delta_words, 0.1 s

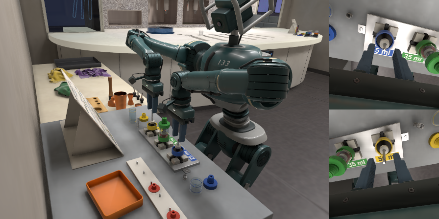R -42 412 940, 0 100 0, -49 0 87, 35. L 63 433 746, 0 100 0, -48 0 88, 35. Base. Camera 548, 1 41 91, 100 -3 0

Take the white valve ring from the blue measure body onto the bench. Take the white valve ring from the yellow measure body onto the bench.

R right 1 down 42 near 1 tipaway 0 L down 25 away 1 tipaway 0 B500500500
